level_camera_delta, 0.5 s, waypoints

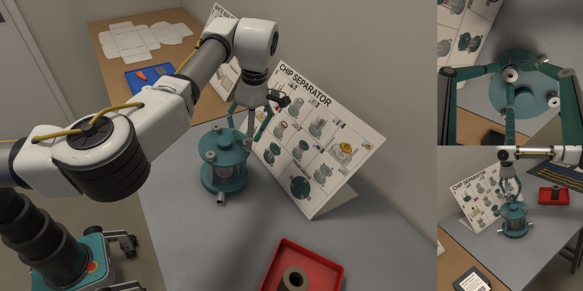R 75 531 527, 0 100 0, -89 0 -45, 40, tips 0 -27 199, 22 13 200, -23 13 200. Base. Camera 705, -1 72 70, 100 1 0

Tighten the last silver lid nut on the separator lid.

R499500500500500500486t500508501i493496500m506496500 B500500500
